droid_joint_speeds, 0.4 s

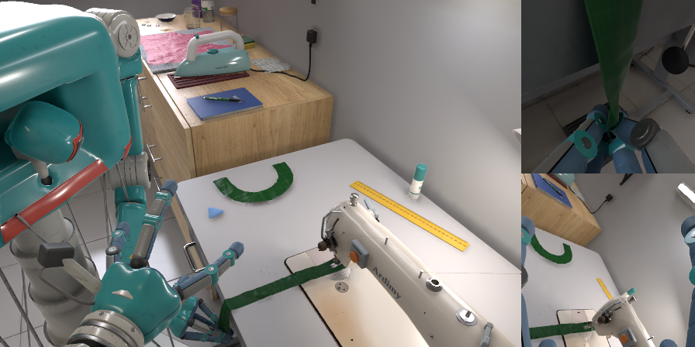R joints 37 26 -12 95 115 -78 32, 440 -77 1064, -19 98 -7, 98 19 2, 126, tips 0 -73 123, 72 0 123, 0 72 123, -72 0 123. L joints 4 -7 -51 70 -72 -62 -127, 410 40 670, 89 18 -41, 44 -56 70, 0, tips 0 5 126, 7 0 128, 0 -7 128, -7 0 128. Torso joints 440. Camera 668 -322 1394, -35 73 -59, 90 43 0

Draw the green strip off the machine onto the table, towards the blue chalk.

[0.00, 0.00, 0.00, 0.00, 0.00, 0.00, 0.00, 0.00, 0.000, 0.000, 0.000, 0.000, 0.000, 0.000, 0.000, 0.000, 0.000, 0.000, 0.000, 0.000, -0.16, 0.14, -0.11, 0.70, 0.36, 0.12, -0.74, 1.00, 0.000, 0.000, 0.000, 0.000, 0.000, 0.000, 0.000, 0.000, 0.000, 0.000, 0.000, 0.000, 0.000]
